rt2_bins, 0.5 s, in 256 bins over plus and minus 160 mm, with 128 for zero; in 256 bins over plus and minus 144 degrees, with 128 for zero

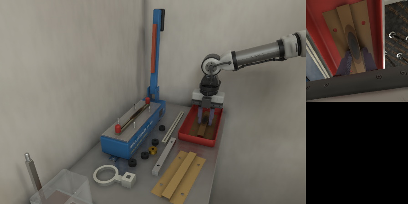R 683 -222 22, 0 0 -100, -92 -39 0, 29. Base. Camera 345 405 428, 64 -64 -43, -71 -71 0

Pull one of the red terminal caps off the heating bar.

0 136 140 199 128 128 128 195 128 128 128
